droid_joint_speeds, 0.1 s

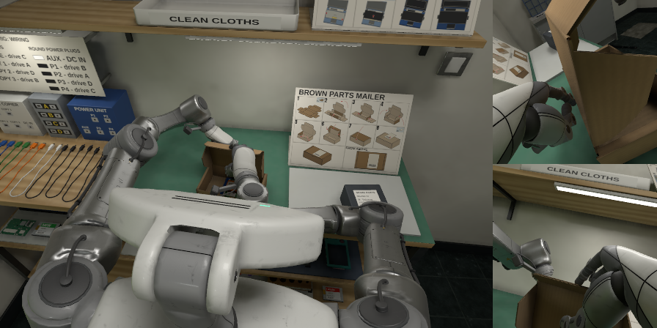R joints 59 29 -75 122 -18 -85 108, 604 77 1040, 60 44 -67, 77 -11 63, 30, tips 14 23 134, 16 91 134, 7 47 80, -11 43 71. L joints 85 30 -122 31 -9 77 84, 731 131 890, -17 5 -98, 11 99 3, 0, tips 27 -85 102, 31 -118 131, 5 -43 71, -10 -41 63. Torso joints 695. Base. Camera -44 -56 1661, 71 9 -70, 12 -99 0

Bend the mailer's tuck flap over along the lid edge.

[0.18, -0.07, 0.35, 0.08, 0.94, -0.33, -0.13, 0.73, 0.000, 0.000, 0.000, 0.000, -0.012, 0.001, 0.000, 0.000, 0.000, 0.000, 0.000, 0.000, -0.01, 0.00, 0.00, 0.00, 0.00, 0.00, 0.00, 1.00, 0.000, 0.000, 0.000, 0.000, 0.000, 0.000, 0.000, 0.000, 0.000, 0.000, 0.000, 0.000, 0.005, 0.000, 0.000, 0.00]
